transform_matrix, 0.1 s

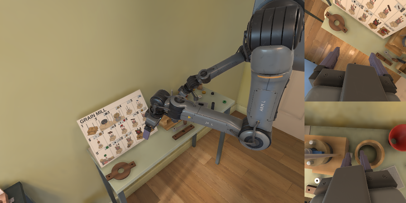R 521 -201 92, 53 -3 -85, -6 -100 0, 29. L 435 270 250, 32 2 -95, 6 -100 0, 94. Base. Camera 24 796 908, 48 -65 -59, -84 -53 -9
right matrix: 0.846 -0.057 0.530 0.521 -0.047 -0.998 -0.031 -0.201 0.531 0.002 -0.847 0.092; gripper: 0.029
left matrix: 0.946 0.063 0.317 0.435 0.061 -0.998 0.016 0.270 0.318 0.004 -0.948 0.250; gripper: 0.094
base: 0.000 0.000 0.000

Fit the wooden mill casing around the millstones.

right matrix: 0.846 -0.057 0.530 0.522 -0.046 -0.998 -0.033 -0.201 0.531 0.004 -0.848 0.078
left matrix: 0.946 0.063 0.317 0.436 0.061 -0.998 0.017 0.270 0.318 0.004 -0.948 0.250
